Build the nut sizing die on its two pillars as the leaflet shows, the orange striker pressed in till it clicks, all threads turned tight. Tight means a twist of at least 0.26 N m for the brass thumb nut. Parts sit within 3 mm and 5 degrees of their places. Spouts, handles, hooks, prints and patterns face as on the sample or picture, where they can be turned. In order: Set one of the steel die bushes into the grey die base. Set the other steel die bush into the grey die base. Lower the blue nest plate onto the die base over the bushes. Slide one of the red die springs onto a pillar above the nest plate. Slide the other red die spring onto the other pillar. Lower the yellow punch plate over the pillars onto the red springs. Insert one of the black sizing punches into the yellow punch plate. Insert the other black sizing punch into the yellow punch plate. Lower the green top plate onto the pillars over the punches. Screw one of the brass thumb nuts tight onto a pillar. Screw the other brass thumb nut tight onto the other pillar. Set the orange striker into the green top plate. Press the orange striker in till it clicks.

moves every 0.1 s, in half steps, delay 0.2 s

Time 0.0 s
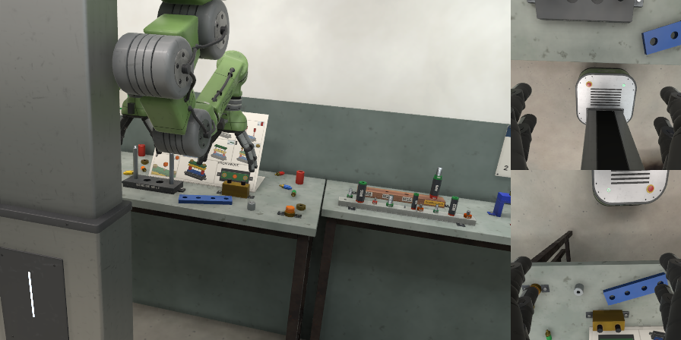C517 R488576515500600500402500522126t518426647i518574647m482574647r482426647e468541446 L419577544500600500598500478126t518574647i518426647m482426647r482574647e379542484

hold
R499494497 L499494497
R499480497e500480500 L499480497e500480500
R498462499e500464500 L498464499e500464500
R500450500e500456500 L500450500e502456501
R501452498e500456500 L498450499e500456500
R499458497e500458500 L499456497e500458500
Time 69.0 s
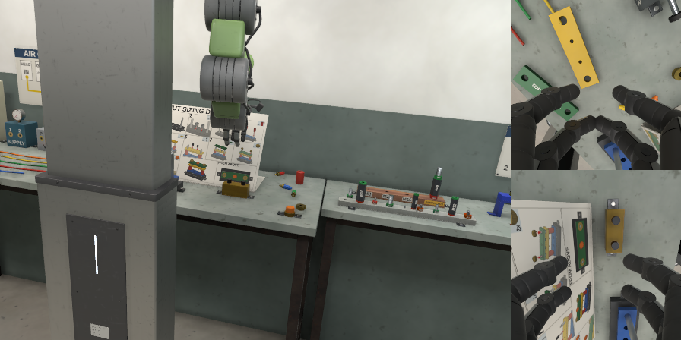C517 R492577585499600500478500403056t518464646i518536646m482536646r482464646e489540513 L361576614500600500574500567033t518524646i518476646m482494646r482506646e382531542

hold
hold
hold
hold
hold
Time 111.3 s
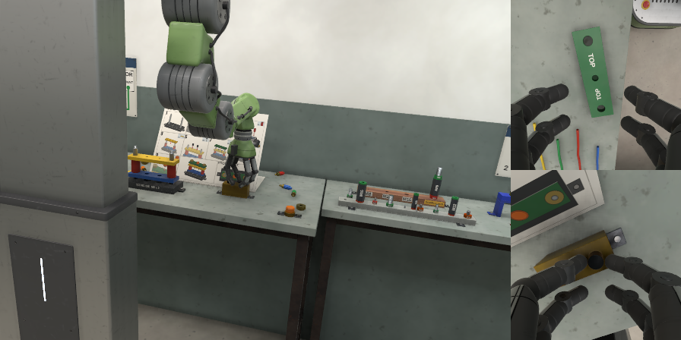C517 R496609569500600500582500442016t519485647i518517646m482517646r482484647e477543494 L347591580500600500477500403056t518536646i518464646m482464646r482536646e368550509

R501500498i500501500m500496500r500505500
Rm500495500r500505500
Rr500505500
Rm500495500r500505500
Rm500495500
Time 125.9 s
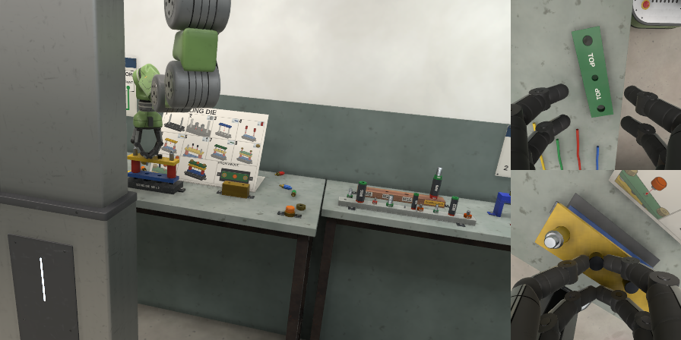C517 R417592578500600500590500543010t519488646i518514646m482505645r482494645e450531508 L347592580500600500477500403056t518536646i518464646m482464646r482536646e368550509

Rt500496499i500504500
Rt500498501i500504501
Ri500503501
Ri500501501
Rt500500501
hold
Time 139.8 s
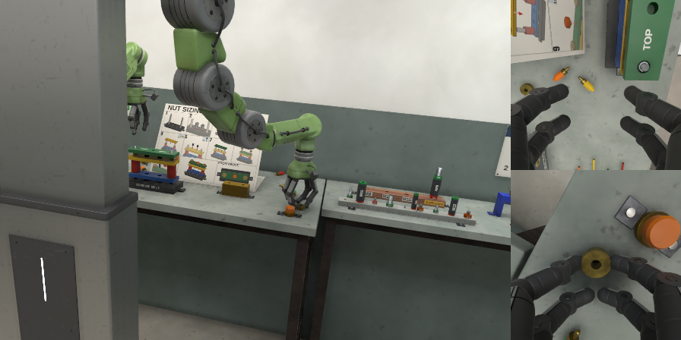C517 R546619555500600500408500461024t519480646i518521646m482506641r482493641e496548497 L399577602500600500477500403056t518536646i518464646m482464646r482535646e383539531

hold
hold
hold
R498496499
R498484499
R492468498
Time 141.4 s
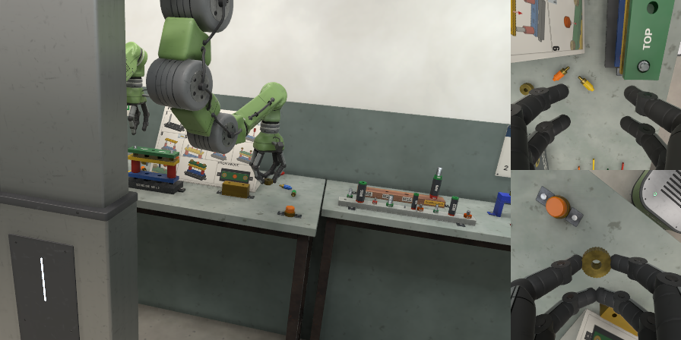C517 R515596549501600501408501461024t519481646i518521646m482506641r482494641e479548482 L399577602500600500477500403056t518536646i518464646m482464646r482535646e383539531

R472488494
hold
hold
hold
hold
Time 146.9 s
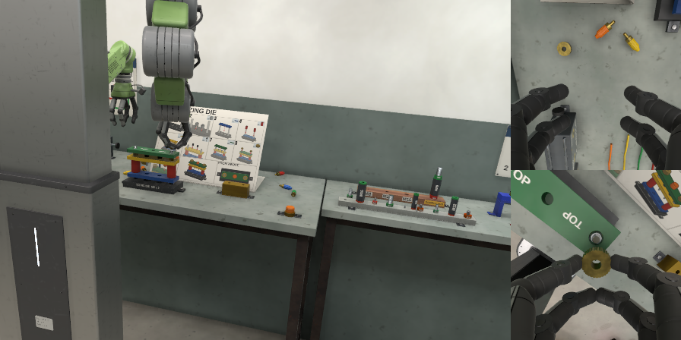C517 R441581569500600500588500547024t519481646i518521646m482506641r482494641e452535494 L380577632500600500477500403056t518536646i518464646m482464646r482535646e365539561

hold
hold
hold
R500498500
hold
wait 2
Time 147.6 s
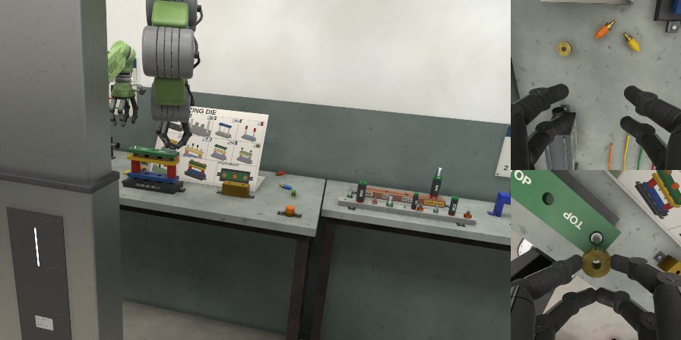C517 R441581569500600500588500547024t519481646i518521646m482506641r482494641e452534494 L380577632500600500477500403056t518536646i518464646m482464646r482535646e365539561

R494504508
R489508517
R490512519
R493512514
R496512507
R498510499
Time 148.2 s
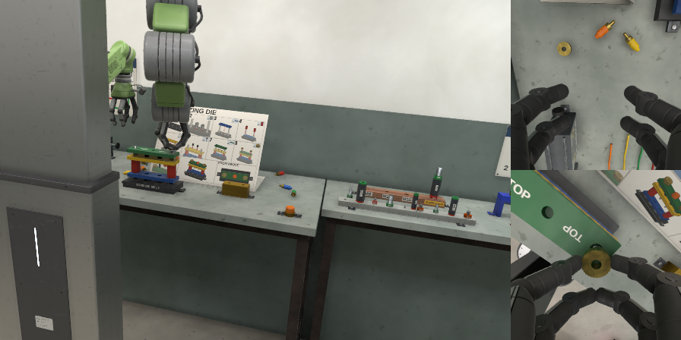C517 R439583572500600500588500547024t519481646i518521646m482506641r482494641e452535498 L380577632500600500477500403056t518536646i518464646m482464646r482535646e365539561

hold
hold
hold
hold
R496504495500526500500i501477492r500507497
R492504494500558500500
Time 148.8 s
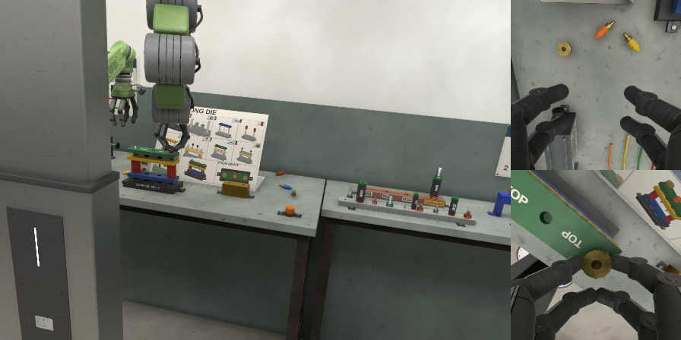C517 R439584573500600500588500547024t519481646i518521646m482506641r482494641e452537498 L380577632500600500477500403056t518536646i518464646m482464646r482535646e365539561

R488504493498588499500
R484504496498606499500
R484504501500616500500i501478492m500494497r500506497
R483504502500618500500
R486504506499620502500
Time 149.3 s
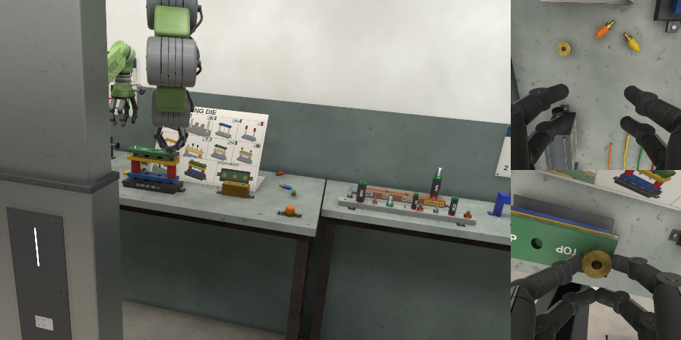C517 R436584573500600500600500493024t519481646i518521646m482506641r482494641e451540499 L380577632500600500477500403056t518536646i518464646m482464646r482535646e365539561

R489504508499620502500
R490504510499620502500e495508518
R493504512499620502500e495500518
R498504512499618502500e495500518
R501504512499618502500e495502518
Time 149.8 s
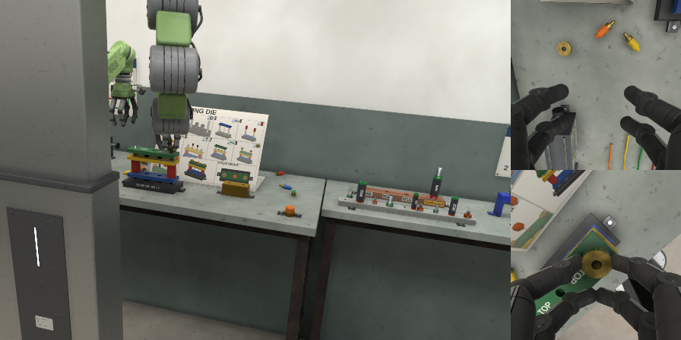C517 R433584575500600501543501410024t519481646i518521646m482506641r482494641e450544503 L380577632500600500477500403056t518536646i518464646m482464646r482535646e365539561

R503504511500620500500e496500516
R506504510500620500500e497502514
R510504507499620502500e500502513
R512504507501620503500e500502509
R514504503501620503500e502502505
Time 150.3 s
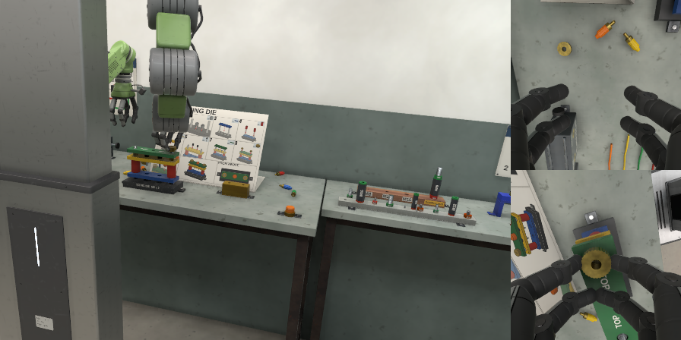C517 R433584580501600500443501418024t519481646i518521646m482506641r482494641e449544507 L380577632500600500477500403056t518536646i518464646m482464646r482535646e365539561

R516504499500620500500e503504504
R515504497500620500500e502504501
R514504494500620500500e502504496
R515504490501620503500e504504493
R514504487501620503500e504502488
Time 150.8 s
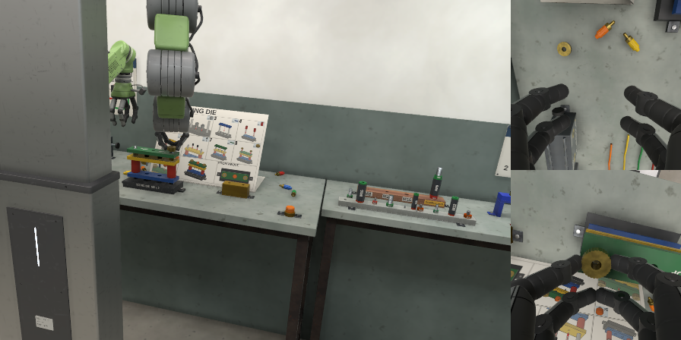C517 R437584581501600500400501509024t519481646i518521646m482506641r482494641e450544509 L380577632500600500477500403056t518536646i518464646m482464646r482535646e365539561

R511504483500620500500e503500486
R508504481500618500500e503502486
R504504480500620500500e502504483
R501504480500620500500e502506483
R497504480500620500500
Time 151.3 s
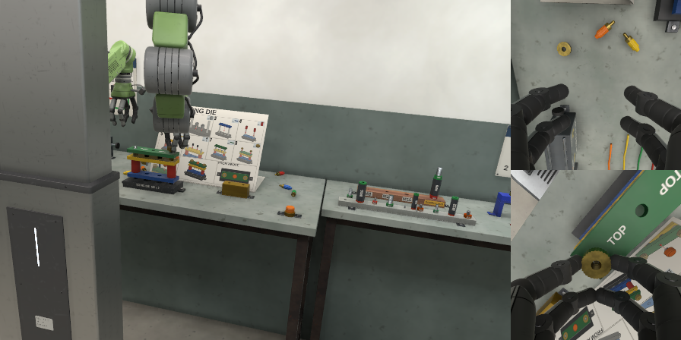C517 R441584579500600500458500591024t519481646i518521646m482506641r482494641e451544506 L380577632500600500477500403056t518536646i518464646m482464646r482535646e365539561

R495504479500618500500
R493504483500608500500
R491504486500590500500
R494504490500554500500
R498504495500522500500
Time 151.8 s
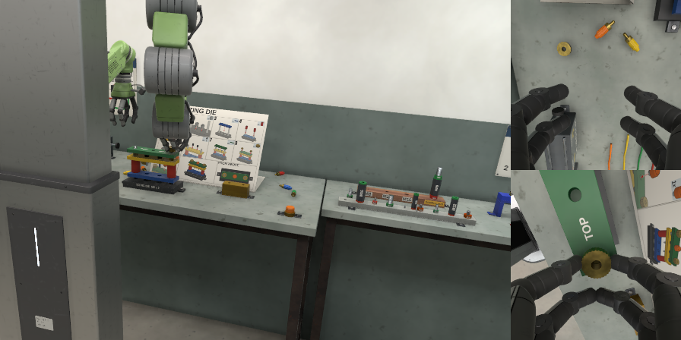C517 R440584574500600500556500583024t519481646i518521646m482506641r482494641e451548502 L380577632500600500477500403056t518536646i518464646m482464646r482535646e365539561

hold
hold
R501498498500500500500
hold
hold
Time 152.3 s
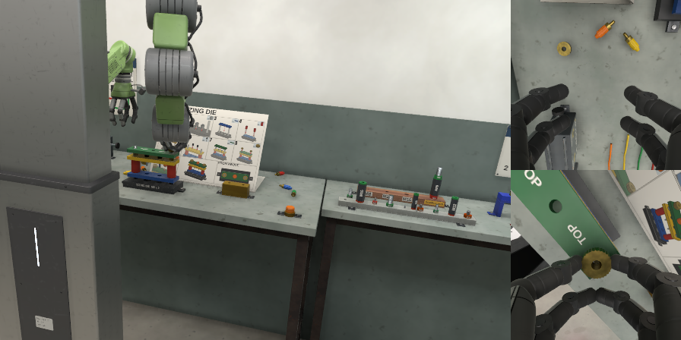C517 R440584574499600501574500567024t519481646i518521646m482506641r482494641e451549502 L380577632500600500477500403056t518536646i518464646m482464646r482535646e365539561

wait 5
Rt500515494i500479493m500495498r500505498
R499502497t500507498i500490497m500498499r500502499
R499504497498498499500t500499500i500499500m500501500r500499500
R501504498498494499500i500501500m500502500r500498500
R503504499498486499500t500498500i500501500m500503500r500497500
R504502502500464500500t500498500i500502500m500503500r500497500
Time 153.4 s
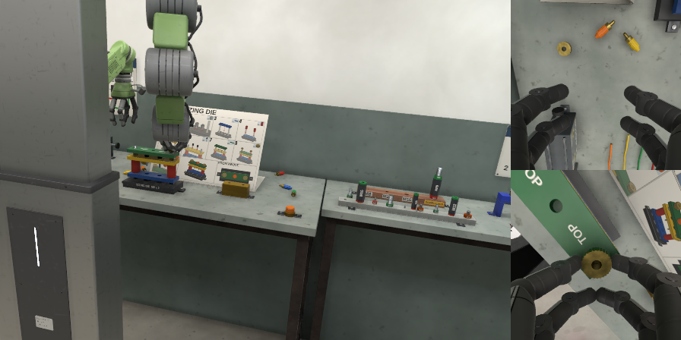C517 R440584574500600500574500568026t519480647i518522646m482507642r482493642e451549502 L380577632500600500477500403056t518536646i518464646m482464646r482535646e365539561

R504500505500442500500t500497500i500503500m500503500r500496500
R504500509500414500500t500495500i500505500m500511503r500489503
R505500512501394498500t500497500m500513504r500488504
R503498515501384498500i500502500m500513504r500488504
R501498516500382500500i500499500
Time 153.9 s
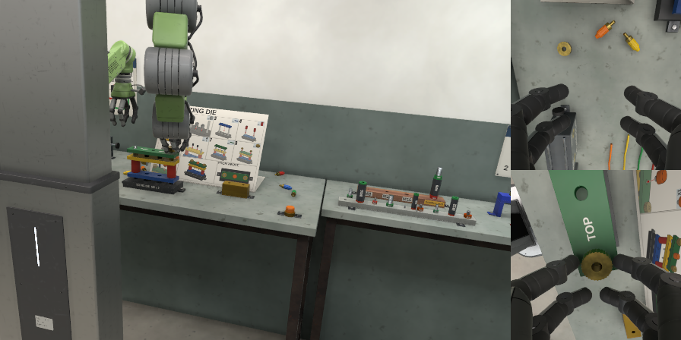C517 R441585576500600500531500595035t519475647i518526647m482514643r482485643e451547503 L380577632500600500477500403056t518536646i518464646m482464646r482535646e365539561

R496498516500382500500m500505501r500495501e498472512 Le501502503
R493498514500382500500m500503501
R489498512500382500500
R486500509500384500500
R484498505500382500500
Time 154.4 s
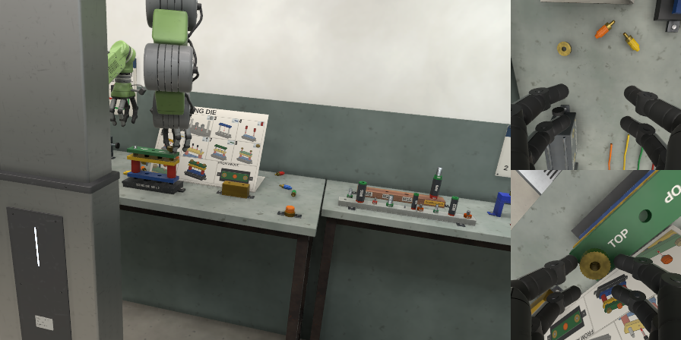C517 R440585580500600500433500574036t519474647i518526646m482525646r482475646e451541506 L380577632500600500477500403056t518536646i518464646m482464646r482535646e365539561

R481498501500382500500
R483498498502382501500
R482498495502382501500
R484498492500382500500
R486500488500384500500e498496495
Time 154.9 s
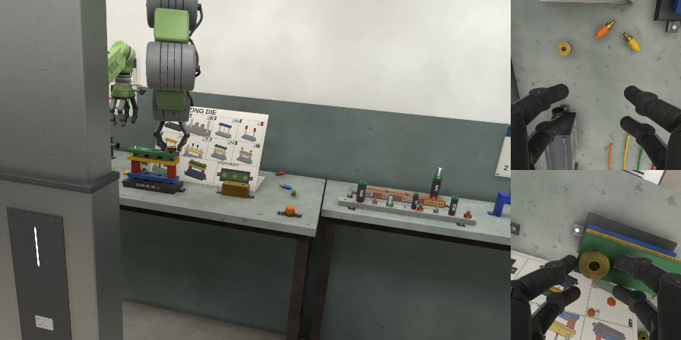C517 R436585581500600500403500477036t519474647i518526646m482526647r482475646e450537507 L380577632500600500477500403056t518536646i518464646m482464646r482535646e365539561

R490500485500382500500e500502491
R491500484500382500500e501504489
R494498481500382500500e502504488
R497498480500382500500e503500486
R501498480500382500500e504500484
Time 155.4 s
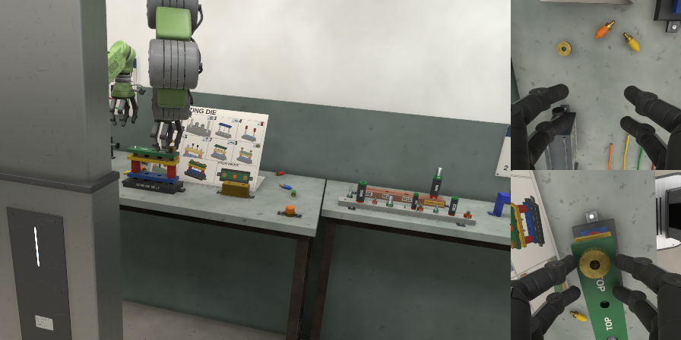C517 R432585578500600500472500404036t519474647i518526646m482526647r482475646e450535505 L380577632500600500477500403056t518536646i518464646m482464646r482535646e365539561

R505498482500382500500e504502484
R509500482500382500500e504506484
R512498486500382500500e503502486
R514500487500380500500e504502488
R516500491500380500500e503502490
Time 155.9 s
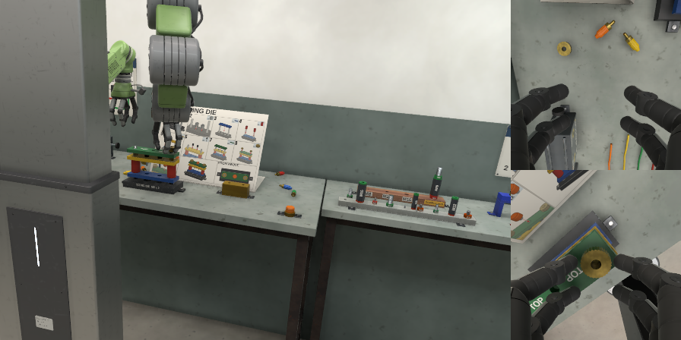C517 R434585574500600500570500428036t519474647i518526646m482526647r482475646e451536501 L380577632500600500477500403056t518536646i518464646m482464646r482535646e365539561

R517500493500382500500e501500494
R517498498501384498500e501500498
R515498501501394498500
R512498502500410500500
R506498501500446500500
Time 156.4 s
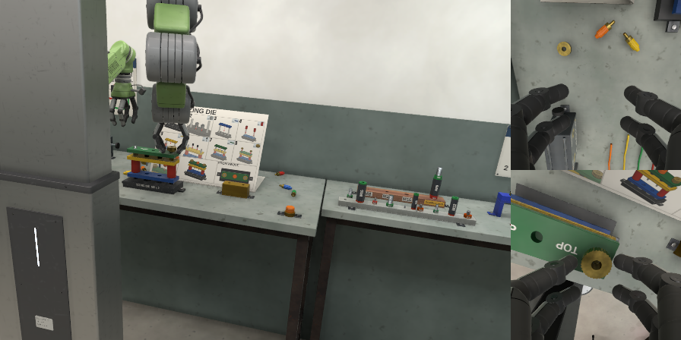C517 R438585573500600500594500533036t519474647i518526646m482526647r482475646e452536498 L380577632500600500477500403056t518536646i518464646m482464646r482535646e365539561

R503500499
R501500498500496500500
hold
hold
R499498497500502500500t500503500i500497500m500497500r500502500
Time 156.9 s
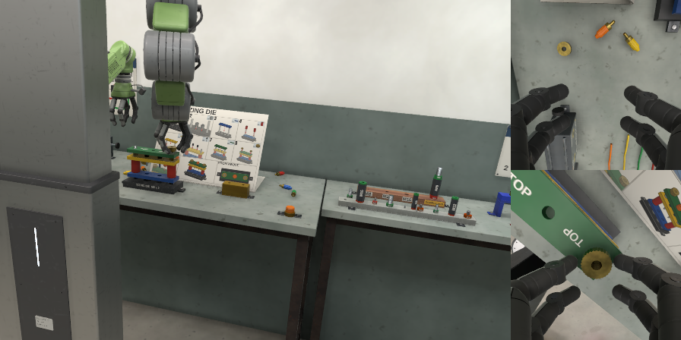C517 R439585573500600500583500555036t519474647i518526646m482526647r482475646e452534498 L380577632500600500477500403056t518536646i518464646m482464646r482535646e365539561

Rt500508500i500492500m500491500r500507500
R499498497500502500500t500503500i500497500m500498500r500502500
R499498497500502500500t500505499i500493498m500493498r500507499
R499498497500508500500t500509497i500485495m500487495r500513496
R497498496500516500500t500514494i500478491m500480491r500520492
R496498495500536500500i500479492m500484493
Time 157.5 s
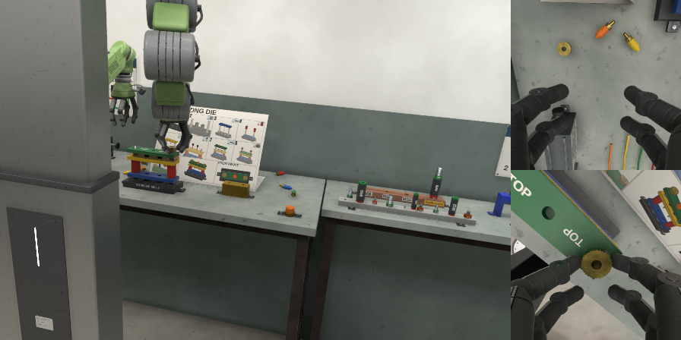C517 R439584573500600500584500554028t519479647i518523647m482521646r482479646e452534498 L380577632500600500477500403056t518536646i518464646m482464646r482535646e365539561

R492498494500558500500t500516495i500477492m500489496r500512496
R488498493501584498500t500515495r500507499
R484498496503606499500
R482498500502616501500r500506497
R483498502501618503500
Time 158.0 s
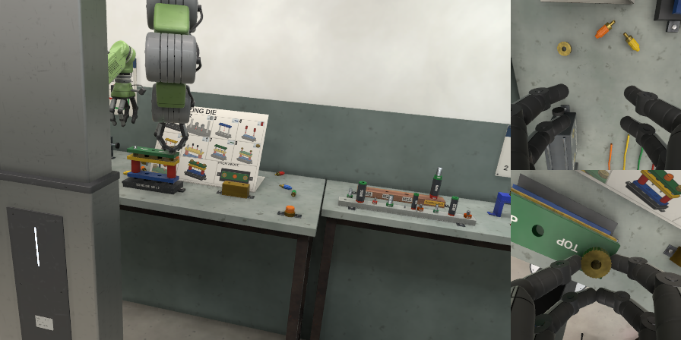C517 R437584573500600500599500516025t519480646i518521646m482506641r482494642e452536498 L380577632500600500477500403056t518536646i518464646m482464646r482535646e365539561

R484498505500616500500
R486498509500616500500
R489498512500618500500
R491498513500618500500e495512522
R495498513500618500500e496504520
